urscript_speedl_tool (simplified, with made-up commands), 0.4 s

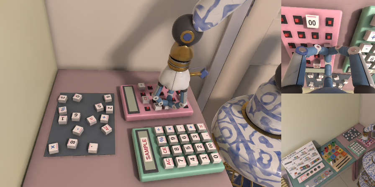R 138 461 473, 1 100 0, -27 1 -96, 0, tips 0 -8 133, 7 4 133, -7 4 134. Base. Camera 505, 7 67 74, 99 -11 0

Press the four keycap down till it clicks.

speedl(in_tool([0.000, -0.002, 0.019, 0.00, 0.00, 0.00]), a=5)
rq_move(255)
set_thumb([0.000, 0.012, -0.006])
set_index([-0.015, -0.008, -0.011])
set_middle([0.015, -0.008, -0.011])
set_base([0.000, 0.000, 0.000])
